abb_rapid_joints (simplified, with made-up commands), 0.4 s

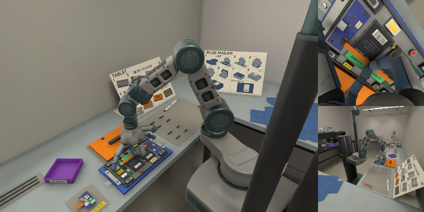R joints 16 -67 19 117 0 44 -47, 437 225 844, 0 1 -100, -15 99 1, 160, tips 0 -127 135, 8 0 141, 0 114 144, -8 0 141. Torso joints 538. Base. Camera -138 514 1473, 68 -52 -52, -63 -78 -4
MoveAbsJ [15.8,-66.8,19.1,116.8,-0.3,43.7,-47.2], v10, fine, tool0;
g_MoveTo 160.4;
Set_thumb [0.0,-126.6,135.2];
Set_index [8.5,0.0,141.2];
Set_middle [0.0,114.0,143.9];
Set_ring [-8.2,0.0,141.3];
Set_torso [537.6];
Set_base [0.0,0.0,0.0];

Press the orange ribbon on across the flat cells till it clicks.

MoveAbsJ [15.6,-66.6,20.6,116.8,-0.2,42.6,-47.3], v20, fine, tool0;
Set_thumb [0.0,-125.9,134.9];
Set_index [8.4,0.0,142.2];
Set_middle [0.0,115.9,142.4];
Set_ring [-8.2,0.0,142.3];
Set_torso [536.8];
